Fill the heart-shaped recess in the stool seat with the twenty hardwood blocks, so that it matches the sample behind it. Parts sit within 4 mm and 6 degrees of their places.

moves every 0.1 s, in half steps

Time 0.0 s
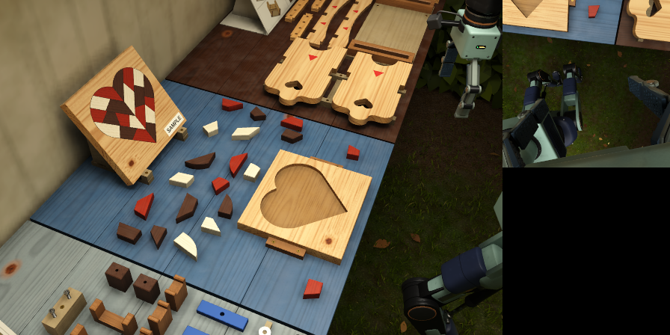C546 R613670472500600500504500600138e658568404

hold
B504502495
B514505483
B528510467
B541514452
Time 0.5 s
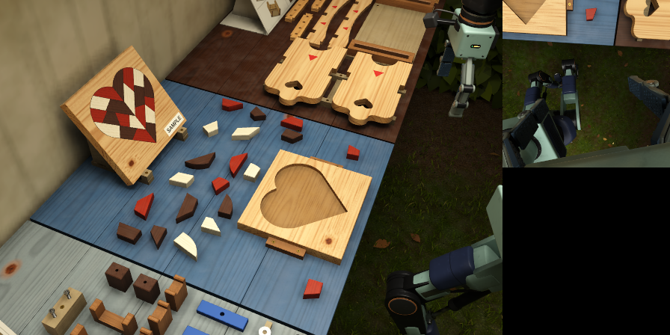C546 R610670472500600500511500599138e652568402

B550517441
B555518435
B556518434
B553517438
B547516444
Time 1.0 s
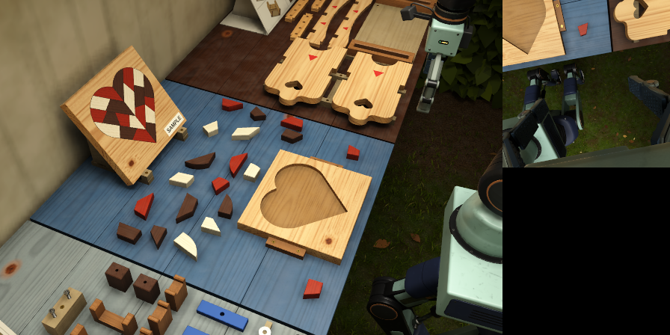C546 R599670475500600500532500595138e623568397

B536513456
B522508472
B509503489
hold
hold
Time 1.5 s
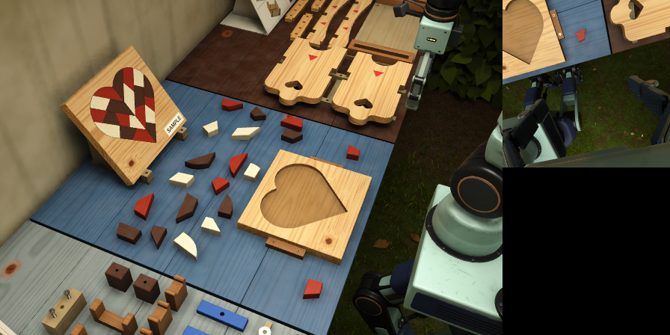C546 R595670477500600500540500591138e612568397

hold
hold
hold
R493502496500498500460
R481506492500494500460
R456512485500486500460
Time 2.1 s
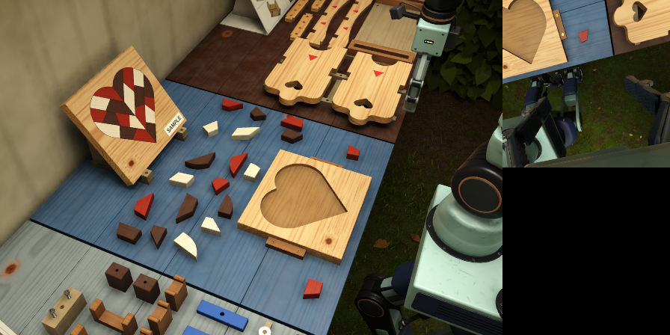C546 R592671475500600500537500593124e612568397

R430520475500476500460
R401526463500468500460
R384530458500462500460
R373536453500458500460
R371542453500456502466
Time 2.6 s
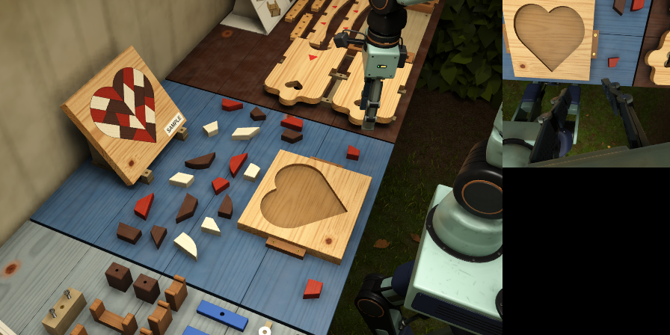C546 R566678466501600501509499600060e607567400

R369546452500456502500
R371548453500458502500
R371550453500458502500
R371552453499458504500
R371554453499456504500
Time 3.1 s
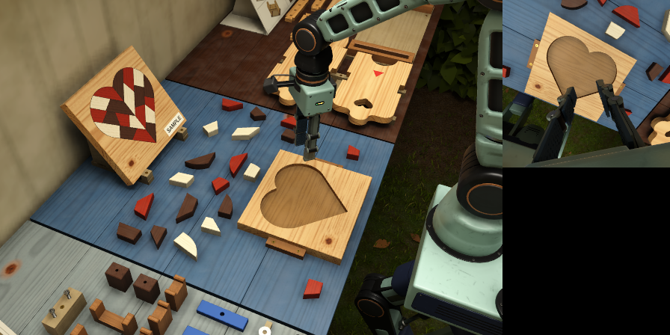C546 R528693452501600500465500594040e586570407

R371554453499456504500
R371554453500458502500
R370552455500458502500
R369552454500458502500
R372550455499458504500
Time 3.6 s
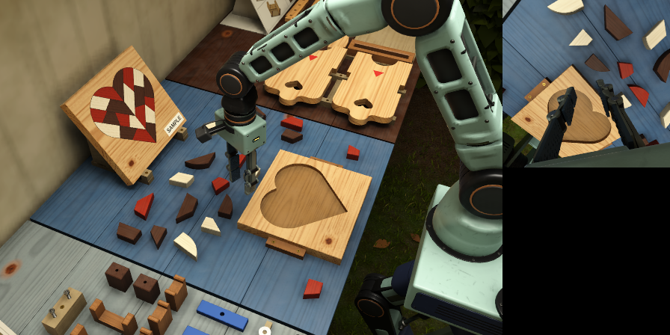C546 R493707439502600500431501572040e559582411

R370548455499456504500
R370544455499458504500
R372540455499458504500
R374536456500458502500
R389530463500464502500
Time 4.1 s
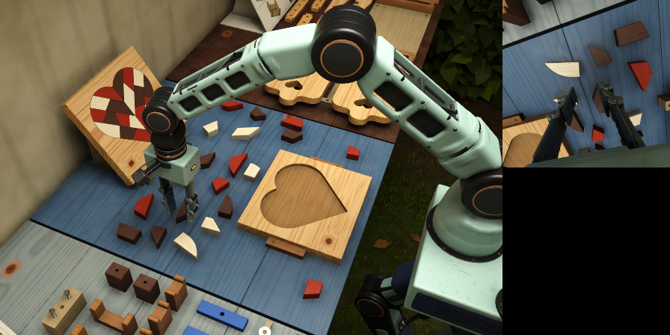C546 R459718426502600500409502540040e536603412

R412524472501472504500
R444516484501482504500
R471510494500490502500
R488506500500496502500
hold
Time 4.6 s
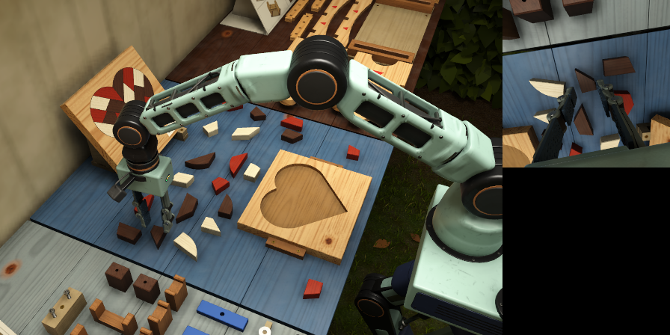C546 R449721423501600500404501529040e527615411

R500498500
hold
R498502500
R498512502
R495520503
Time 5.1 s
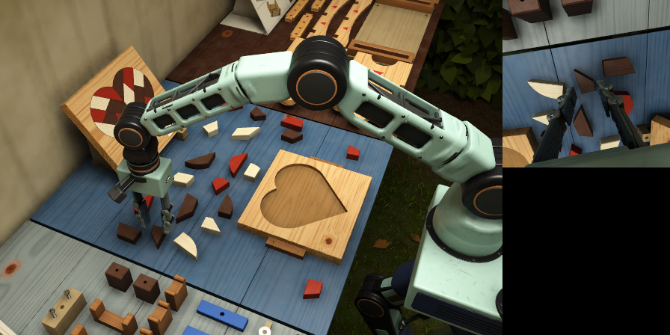C546 R448722423500600500404500529040e527615411

R495524503
R498522502
R500516502
R500510500
R500506500
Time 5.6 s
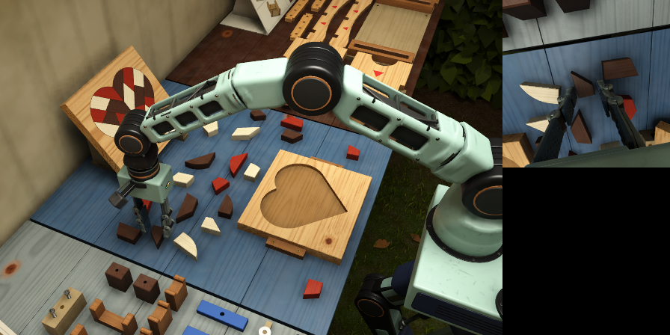C546 R448727423500600500404500529040e526618412

R500504500500500500484
hold
hold
hold
R500496500e502496492
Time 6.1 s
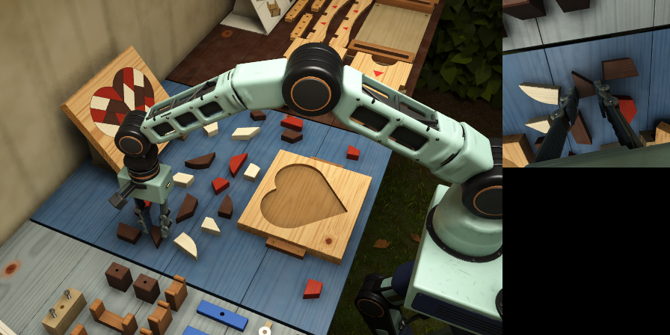C546 R448727423500600500404500529030e526619412

R502480500
R504464501500498500500
R522454504500496500500
R541452509500492500500
R572456515500486500500
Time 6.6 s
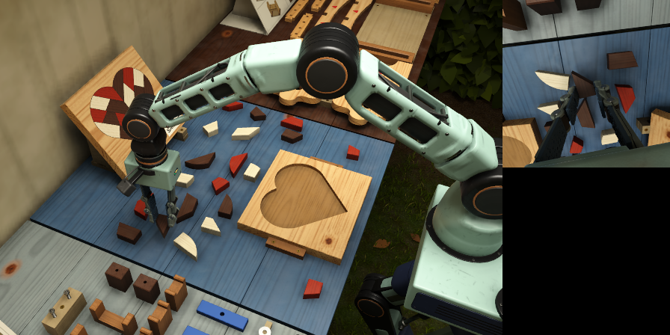C546 R452718424500600500403500526030e531609411

R600468521500482500500
R619484525498478498500
R624494524498478498500
R628500524500478498500
R628500524500476498500
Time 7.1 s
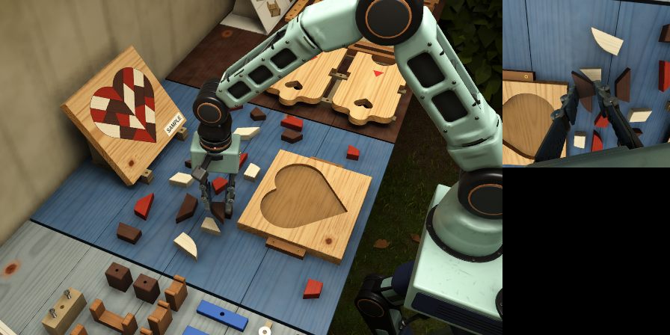C546 R483714430499600500400499507030e551589415

R629500527501476496500
R629500527499476496500
R628500524498476498500
R627500526500476498500
R627500526500478498500
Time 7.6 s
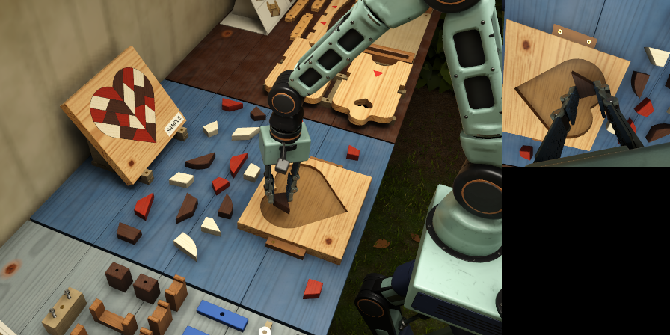C546 R518714437499600500401499484030e572577417

R625500526500478498500
R619500525500478498500
R610500521500480498500
R585506515500484498500
R555510511500490498500
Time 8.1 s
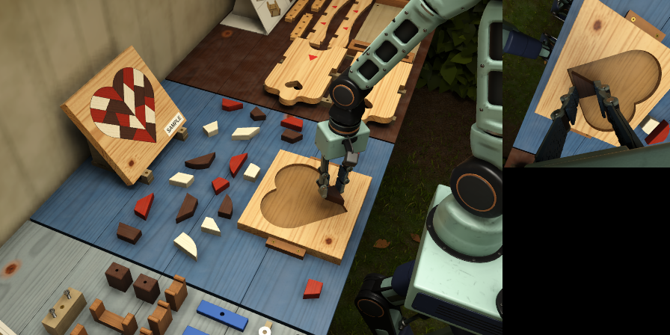C546 R550715444499600500406499465030e588571415

R527512508
R510510502500498498500
R500508500
hold
hold
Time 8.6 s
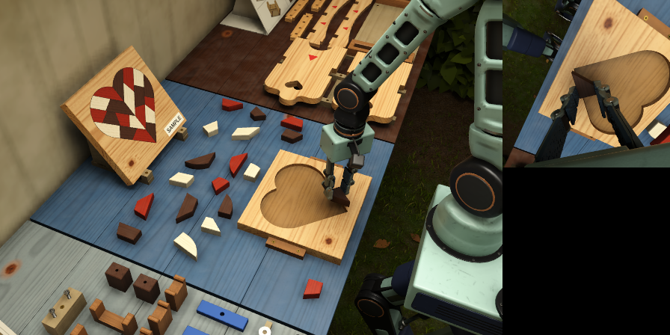C546 R552717444500600500407500463030e588571416

hold
hold
R498504500
R496508501
R496510501
R498510502
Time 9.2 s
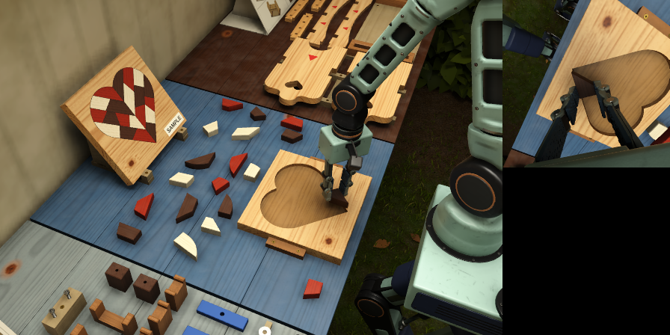C546 R551718444500600500407500463030e586572418

R500510500500502500500
R500510500
R500510500500500500500
R500510500
R500510500
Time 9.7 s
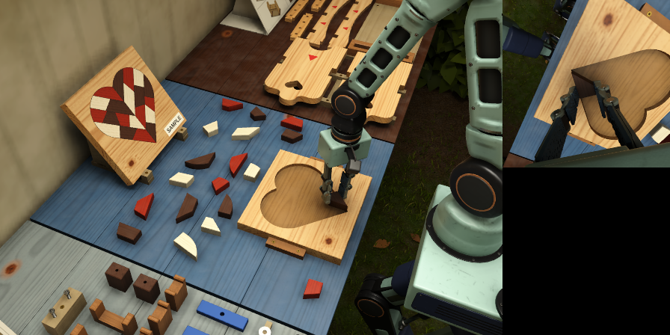C546 R551721445500600500407500464030e584573420

R500510498
R500510500
R500508500
R500506500
R500504500
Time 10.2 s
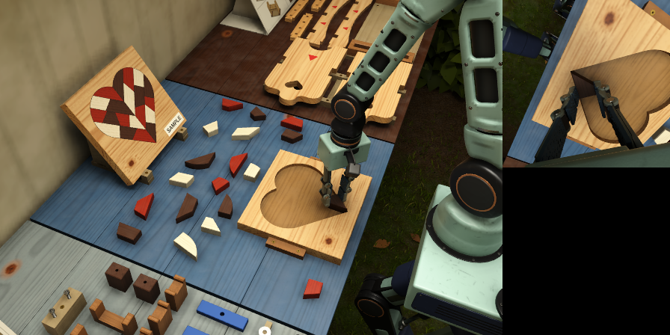C546 R551723444500600500407500464030e582574422

hold
hold
R500502500500500500510
R500502500500500500509
hold
hold
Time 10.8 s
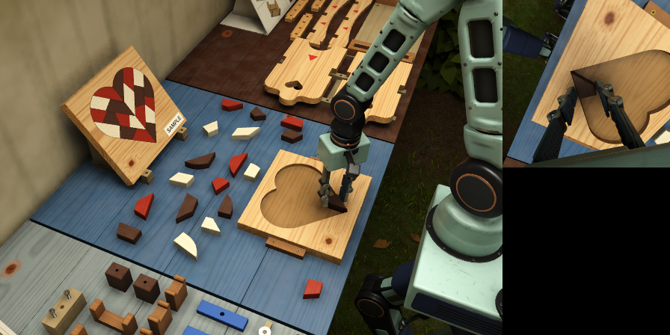C546 R551724444500600500407500464040e582575422

R500492500500500500504
R498480500
R488470500500502500500
R469470500500504500500
R441478498500506500500e482502488
